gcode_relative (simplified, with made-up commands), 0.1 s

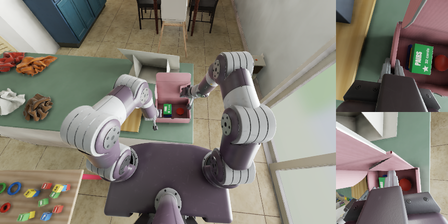R 509 -62 135, 41 41 -81, 11 -91 -40, 0. L 417 109 50, 50 0 -87, 2 -100 1, 13. Base. Head 3 62. Camera 7 3 839, 47 2 -88, 5 -100 0

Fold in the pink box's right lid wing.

T1 G91 G1 X-16.3 Y-0.9 Z3.1 A-1.0 B1.5 C1.3 S0.0
T2 G91 G1 X0.0 Y0.0 Z0.0 A0.0 B0.0 C0.0 S9.5
